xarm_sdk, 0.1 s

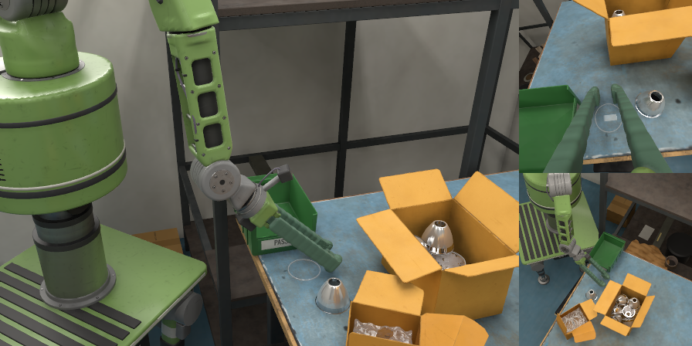R 161 -655 33, 51 -49 -71, -70 -71 0, 30. Camera -699 -991 729, 76 44 -48, 49 -87 -1
arm.set_servo_cartesian([160.7, -654.9, 33.0, -179.9, -45.0, -44.5])
arm.set_gripper_position(181)

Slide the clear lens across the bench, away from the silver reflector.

arm.set_servo_cartesian([153.8, -648.5, 25.0, -180.1, -45.2, -44.7])
